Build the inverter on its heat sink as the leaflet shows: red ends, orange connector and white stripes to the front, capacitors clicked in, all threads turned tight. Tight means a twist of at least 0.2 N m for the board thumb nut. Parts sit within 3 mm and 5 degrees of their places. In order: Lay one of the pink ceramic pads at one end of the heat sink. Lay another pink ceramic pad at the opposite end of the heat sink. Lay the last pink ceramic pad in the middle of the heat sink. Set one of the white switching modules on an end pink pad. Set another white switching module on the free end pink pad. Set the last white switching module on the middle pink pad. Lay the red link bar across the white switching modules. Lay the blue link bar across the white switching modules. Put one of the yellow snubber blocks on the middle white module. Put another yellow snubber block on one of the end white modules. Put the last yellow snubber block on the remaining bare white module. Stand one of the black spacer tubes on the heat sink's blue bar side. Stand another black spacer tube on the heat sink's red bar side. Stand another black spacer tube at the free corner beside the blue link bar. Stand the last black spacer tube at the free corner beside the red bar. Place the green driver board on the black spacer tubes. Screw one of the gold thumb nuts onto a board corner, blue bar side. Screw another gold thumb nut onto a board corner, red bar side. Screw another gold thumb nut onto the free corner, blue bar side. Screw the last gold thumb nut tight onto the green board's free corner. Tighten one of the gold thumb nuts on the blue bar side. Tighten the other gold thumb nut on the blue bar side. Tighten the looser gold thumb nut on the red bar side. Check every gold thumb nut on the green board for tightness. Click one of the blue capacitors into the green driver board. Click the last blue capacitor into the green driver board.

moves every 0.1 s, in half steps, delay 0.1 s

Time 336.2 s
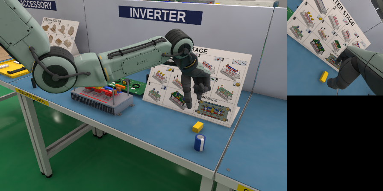C527 R551600426514598488561500579040t519515649i519596650m508552589r487548580e446546378

R518580492497500495500
R505562497
R498536501
hold
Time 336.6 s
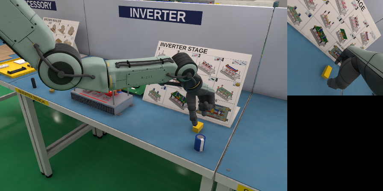C527 R554613424516598487561500579040t519515649i519596650m508552589r487548580e449545378

hold
R499500503
R501502502t500502500i500499500
R501518502t500505500i500495500
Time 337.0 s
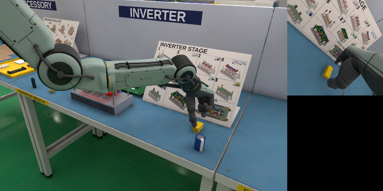C527 R554614424517598487561500579040t519515649i519596650m508552589r487548580e448545378

R498536501
R498540501t500504500i500494500
R500532500t500504500i500494500
R500518500i500494500
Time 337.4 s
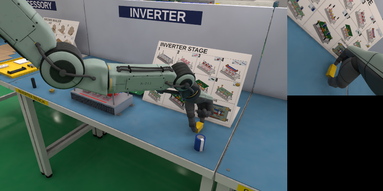C527 R554621425517598487561500579031t519521649i519589650m508552589r487548580e450544379

Rt501504500i501493500
Rt501500500i500498500
Rt501505500i501494499r500500499
Rt500510499i501490498m500500497r500500496
Rt501514498i502487497m500500496
